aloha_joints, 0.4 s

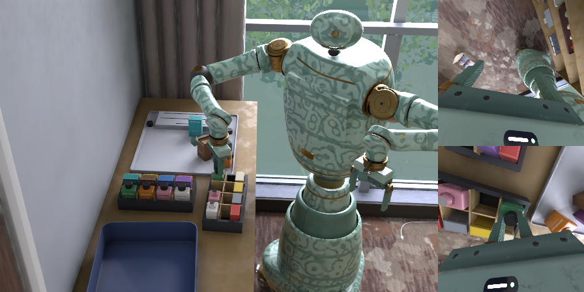R joints 76 42 -83 111 107 -108 121, 436 -170 96, 0 -1 -100, -30 -95 0, 26. L joints 37 99 -28 143 128 -102 80, 284 358 217, 0 0 -100, 0 -100 0, 110. Torso joints 326. Base. Camera 1517 1092 1352, -54 -62 -57, -76 65 0
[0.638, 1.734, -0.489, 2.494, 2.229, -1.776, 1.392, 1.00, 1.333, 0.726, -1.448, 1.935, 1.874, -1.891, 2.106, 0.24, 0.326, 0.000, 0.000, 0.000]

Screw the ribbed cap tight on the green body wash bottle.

[0.638, 1.733, -0.488, 2.495, 2.229, -1.777, 1.394, 1.00, 1.329, 0.730, -1.446, 1.938, 1.873, -1.889, 2.093, 0.37, 0.326, 0.000, 0.000, 0.000]
